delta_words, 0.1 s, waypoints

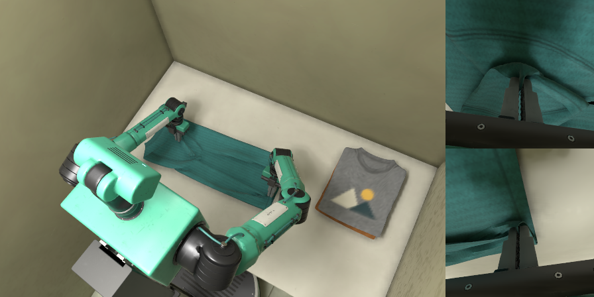R -19 1759 616, -26 86 -44, 86 -1 -51, 2. L -445 1746 909, -14 96 -24, 87 0 -50, 4. Base. Camera 1792, -12 89 43, 99 13 0

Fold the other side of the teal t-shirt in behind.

R away 1 tipnear 1 tipleft 1 open 3 L right 2 down 1 away 4 open 2
